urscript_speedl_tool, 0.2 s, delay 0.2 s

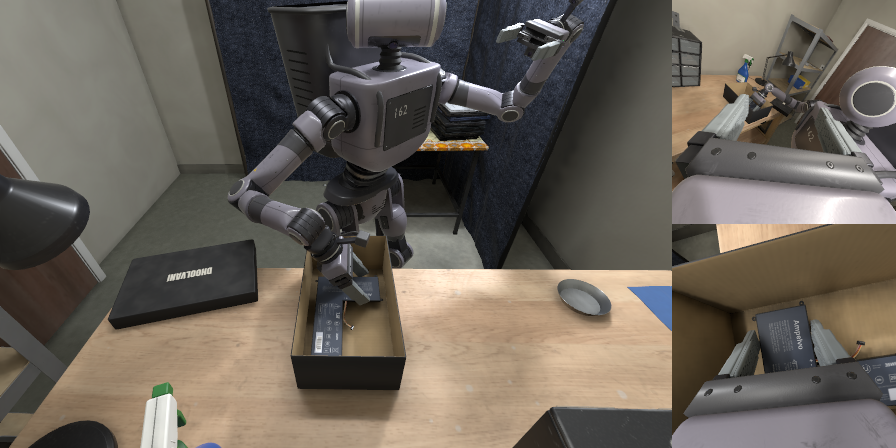R 46 557 486, 56 83 -2, -5 1 -100, 72. L 445 125 862, -82 7 -56, -56 -26 79, 94. Camera 599, -2 61 79, 100 3 0

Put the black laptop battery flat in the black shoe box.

speedl(in_tool([-0.011, -0.003, 0.020, 0.00, 0.00, 0.00]), a=5) # right
rq_move(83) # right
speedl(in_tool([0.000, 0.000, 0.000, 0.00, 0.00, 0.00]), a=5) # left
rq_move(0) # left
